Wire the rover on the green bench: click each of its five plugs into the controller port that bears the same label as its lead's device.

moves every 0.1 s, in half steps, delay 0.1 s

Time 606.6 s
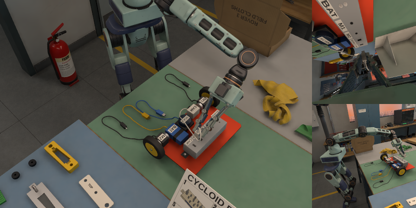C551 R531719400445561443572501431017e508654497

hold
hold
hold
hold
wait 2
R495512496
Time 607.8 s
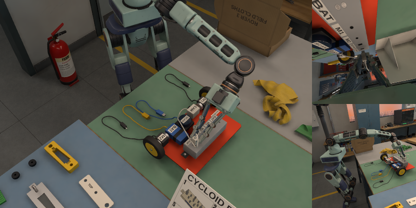C551 R529725398445561443572502431017e508658497

R500512500
R500512500
R500516500
R498520499
R498526499503500499500
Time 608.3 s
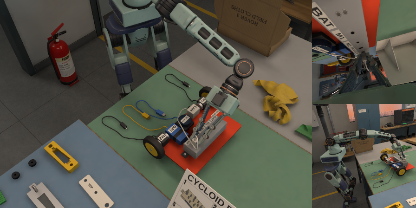C551 R529728398445561443572501431017e508660497

R498530499505500498500
R498534499506500496500
R496538498
hold
hold
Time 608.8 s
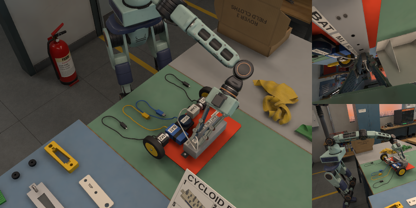C551 R529729398445560443572501431017e509662497

R498526499506500496500
R498514499505500498500
R498506499
R498498499503500499500
R498496499
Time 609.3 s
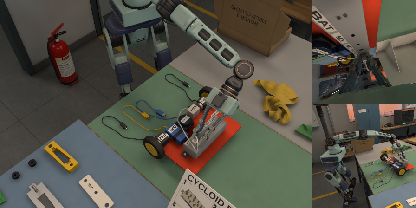C551 R529729398445561443572502431017e509661497

hold
hold
R498496499499500502513
hold
hold
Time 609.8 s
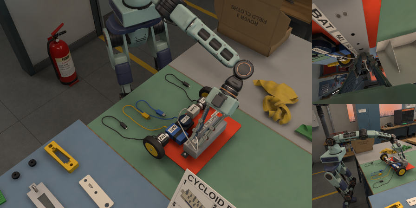C551 R529729398445561443573502431022e508661497

hold
hold
hold
R504492506500500500507
R506478511499502497500
R509460519499506491500
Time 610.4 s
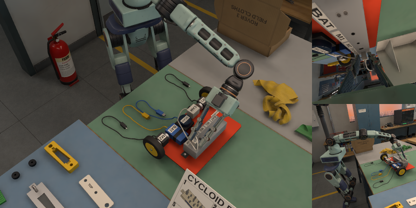C551 R530728398444561443573502431031e508660497

R508452527502510484500
R503454529504514476500
R494464530502520468500
R491472533503522467500
R487476538503520467500
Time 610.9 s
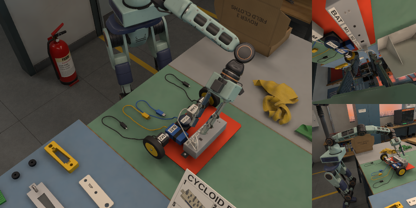C551 R530717405450571449564491424037e501647496

R483478541503522467500e424456497
R478484543503522467500e420460499
R476492542503520467500
R474496543503520467503
R470500542506522466500
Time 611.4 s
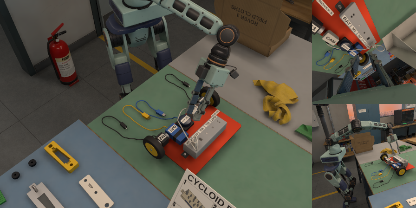C551 R526712416466584459543475413037e480634496

R471506540506522466500
R469510539504522465500
R469512539503520467500
R469516537503520467500
R469520537503522467500
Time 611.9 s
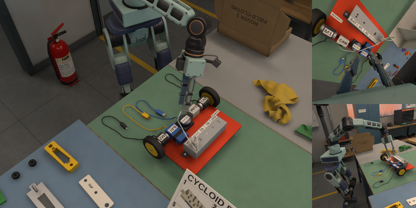C551 R517714427487593466516468407040e457627500

R468522535505520467500e414506525
R468526535504520465503e411514528
R469528533503520467500e416518530
R472530532503520467500e421518534
R471534529503520467500e423524535
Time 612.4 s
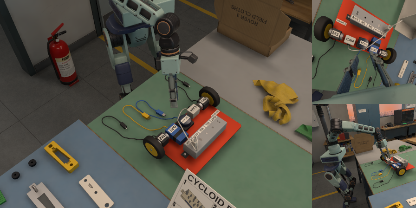C551 R509720437510594468487470406043e434628508

R471538527503520467500
R474540526503520467500
R475542524503520467500
R476544522503520467500
R479546519503520467500
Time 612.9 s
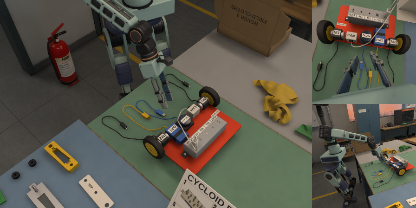C551 R502730444533588466461480410043e414636518

R482546517503520467500e444560535
R486542514502520468500e451562534
R487542510503518473500e463558528
R492538510501512481500e472552521
R496528505500506489500e485534511
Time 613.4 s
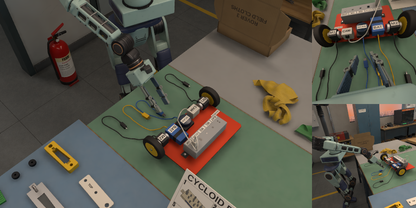C551 R498742449551577461442497419043e401651527

R497516501e494516504
Re500504500
R500502500
hold
hold
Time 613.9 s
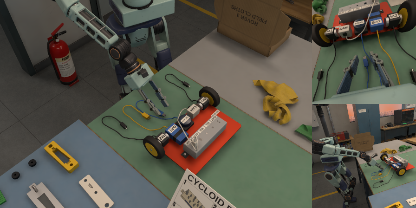C551 R497746449553574459439500420043e399656528

hold
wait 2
R491512505500500500487
R485524511
R486528512502500501500
R490524509
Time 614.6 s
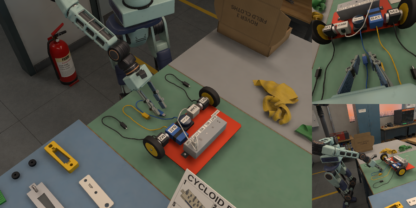C551 R495749451553574459440500420030e398657529

R494520504
R497512501
R500506500
hold
hold
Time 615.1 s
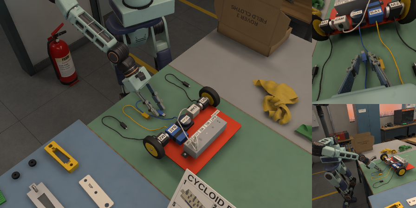C551 R494752452553574459440500420030e398659529

R500504500500500500470
hold
hold
hold
hold
hold
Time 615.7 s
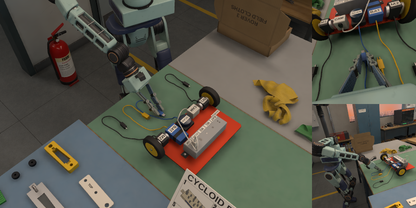C551 R494753452553574459440500420017e397659529

hold
hold
R503488499500494506500e508480492
R503472497500488515500e518454483
R504460495499484523500
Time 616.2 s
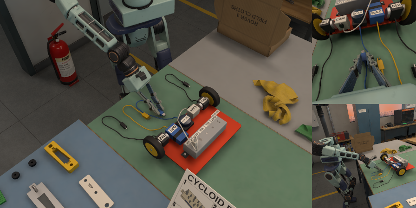C551 R494751451552576461442498419017e398658529

R508454492499480530500
R511448489498480532500
R515442485497478533500
R518444482498478532500e551446471
R520446478498480532500e554456468
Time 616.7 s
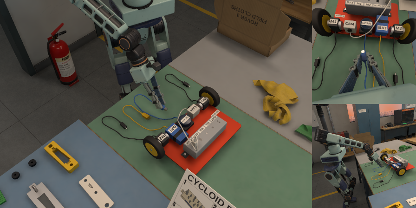C551 R497738449535588467461482410017e409639522

R523448477498480532500
R526452474498478532500
R529454471498478532500
R532456470497478533500
R533460468498480532500
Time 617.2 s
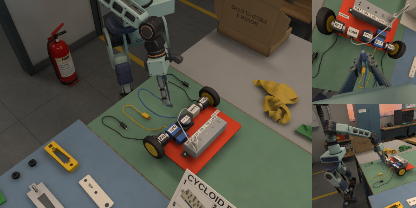C551 R503724442515594471487473405017e426628513

R534462464498480532500
R534468464498480532500
R535472463495478533500
R536476461495478533500
R536478461497478533500
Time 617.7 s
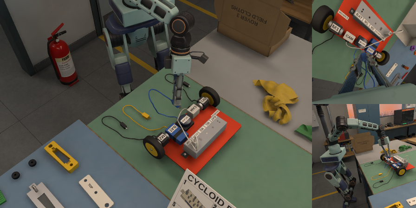C551 R513715432492595469515471406017e448624504

R540482460498478532500
R538488460496480531500e585524479
R537492457495478533500e586530481
R537498457495478533500
R539502458496478531500
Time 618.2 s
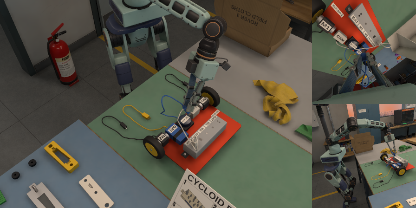C551 R523711421471589464542478412017e472630498

R536508459496478531500
R535516458496478531500
R532522459495478533500
R527528466495478533500
R522530472496478531500
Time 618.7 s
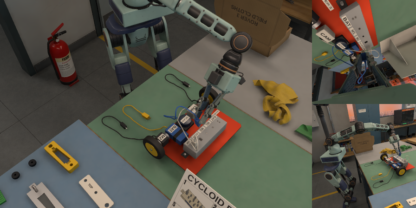C551 R533715410455577454563492423017e496642496

R515534478498482525500
R509534482499486519500
R505526489498492510500
R500514494
R499506497
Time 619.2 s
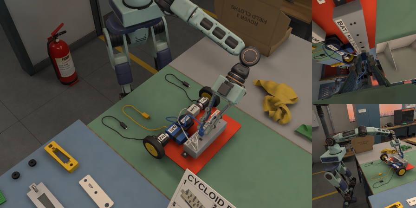C551 R536722405448567447573502432017e508653498

R501502498
hold
R502500501
hold
hold
hold
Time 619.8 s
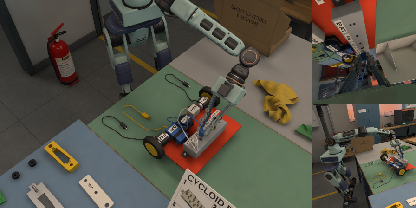C551 R536723405448567447573502432017e508653498

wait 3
R500502500498500504500
R500506500495498507500
R501508498492498508500
R500506500492500508500
R500508500
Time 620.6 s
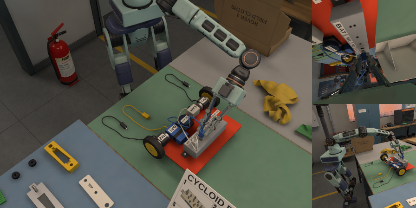C551 R536724405446563444573503432017e509654498

R500512500499500502500
R498512499
R500512500
R500516500
R500524500
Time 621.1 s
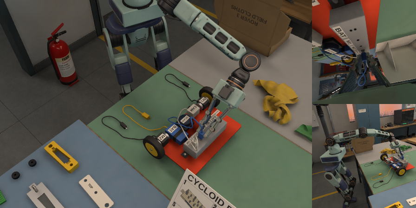C551 R536726405445561443573503432017e510657498

R498532499503500499500
R497540497505500498500
R496538498506500496500
R494546498
R496544498
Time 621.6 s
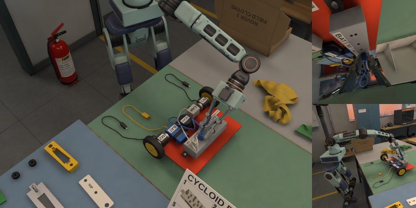C551 R536729405445561443573502432017e512659499

R496538498
R496528498
R496516498504500500500
R498506499
R498498499502500501500
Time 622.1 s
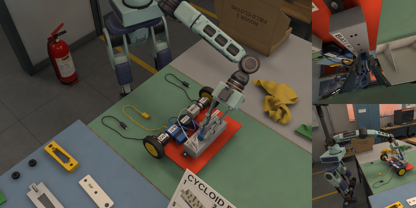C551 R536729405445561443573502432017e511659498

hold
hold
hold
hold
R498498499499500502513
hold
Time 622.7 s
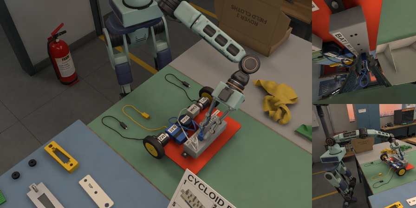C551 R536729405445562444573503432017e511658498

hold
hold
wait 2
R503490503501500498507
R505476509
R499458517500504494500
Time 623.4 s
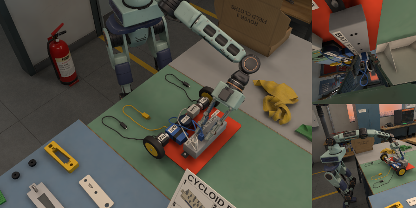C551 R536728405445561444573503432032e511658498

R495450524500510485500
R481452525501516477500
R472462521501520470500
R461470521500522468500
R454476522500522468500e417454492
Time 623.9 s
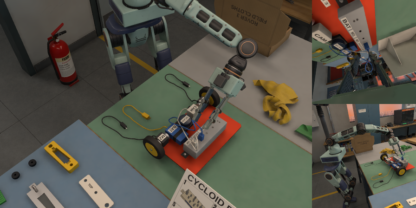C551 R533717410450570449565492425037e500644497

R448482522500522468500
R444486520501522466500
R442490519502522468500
R445496518502522468503
R443500518500522468500
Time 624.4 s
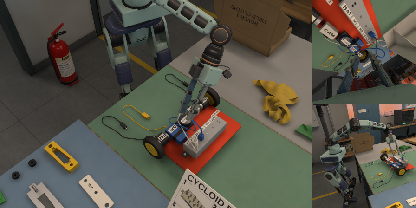C551 R519712416464583458544475414037e477631497

R441502517500522468500
R441504517502522468500
R442508515502522468500
R440512514500522468500
R442512515500520468500
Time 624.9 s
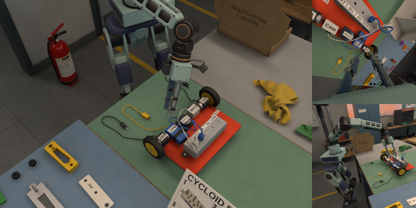C551 R503713421482591464516466407040e452625502

R442514515500520468500e411508532
R443518513500522468500e415514534
R443522513500522468500e417518537
R445522514500520470500
R446524515500520470500
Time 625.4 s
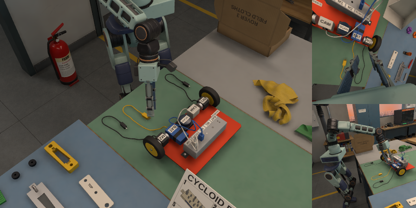C551 R487718425503594465486466407040e429627512

R446528515500520468500
R445532514500522468500
R447532513500522468500
R451538514500522468500
R453540513500520470500
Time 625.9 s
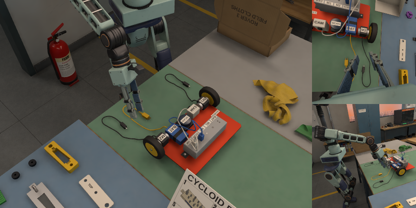C551 R473725428524590462459474413040e409635524

R456546512500520468500
R460548512500522468500
R468546510500522470500
R475544509500520470500
R482542508500516474500
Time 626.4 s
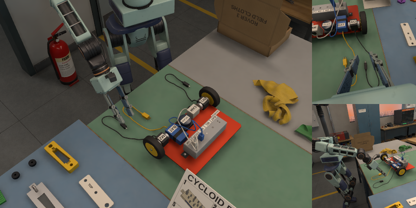C551 R462737432541580456437490423040e395652535

R487540505499512480500
R494526504499508491500
R497516503
R497506501
hold
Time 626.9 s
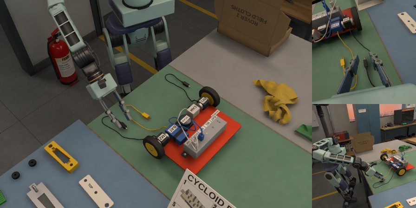C551 R460745433548573451429500430040e390663541

hold
hold
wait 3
R497512507501504498486
R491524516501506498500
R491528516
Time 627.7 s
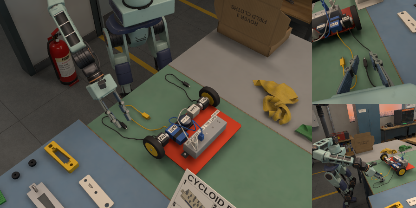C551 R459747434547573451428500431038e390663541

R495528511500502500500
R498522506e499512502
R498512504e497512503
hold
hold
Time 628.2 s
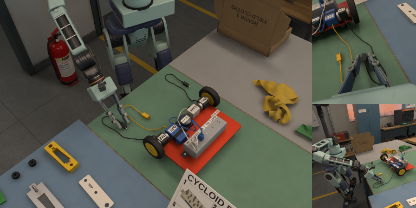C551 R458753436547573450427500432026e389666543

R500504500
R500500500500500500474
hold
R500500500
hold
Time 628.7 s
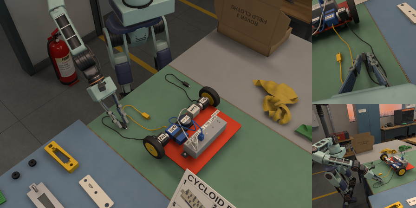C551 R458753436546573450427500432016e389666543

hold
hold
hold
hold
R501486498501496507500
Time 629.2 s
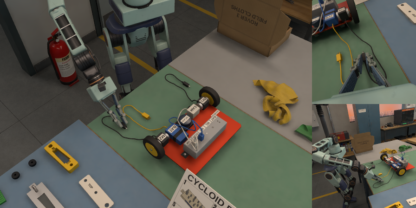C551 R458753436546573450427500432013e389666543

R503472497500490515500
R509458495502482522500
R514448493501478529500
R521442491500478530500
R530440491500478530500
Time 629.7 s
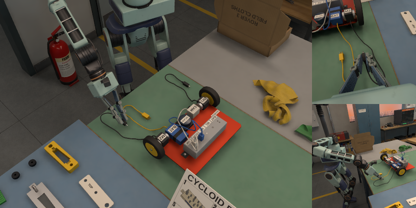C551 R459744435540580455436490424013e393654538

R539440490500478530500
R544446488500478530500
R548450488500478530500
R551452486501478529500e559456457
R556456484500478530500e564462455
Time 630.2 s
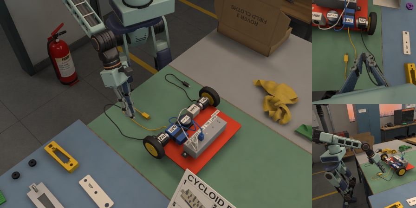C551 R469730433524589462458474413013e406636527

R558462485500478530500
R561464484500478530500
R563468485500478530500
R563472483500478530500
R563476483500478530500
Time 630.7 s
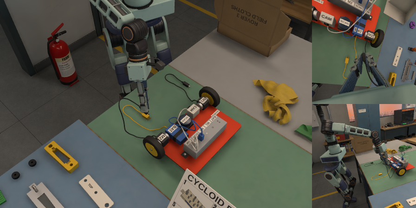C551 R484719428506594466485467407013e425626515

R567478484500478530500
R567482484500478530500
R567484484500478530500
R565488484499478530500
R567490484499478530500
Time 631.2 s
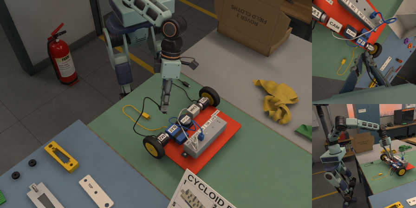C551 R502714424486593466515468407013e449624504

R566494482500478530500
R568498483500478530500
R566502482499478530500
R566504482499476530500
R567508480499476530500
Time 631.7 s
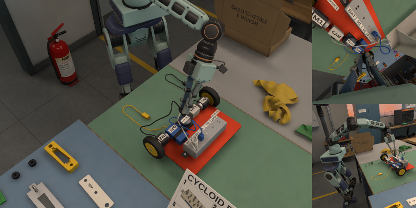C551 R520712419468586461542476412013e474629498

R564516481499478530500
R560522481500478530500
R553526481500478530500
R544530482499478530500
R530534484498480525500
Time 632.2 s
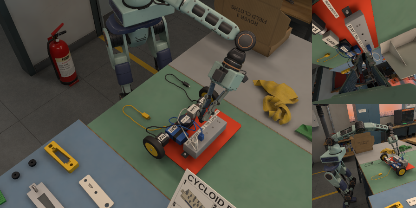C551 R537717414454576454564492424013e500643497

R519532486499484517500
R508524490499492508500
R502514494
hold
R500502500
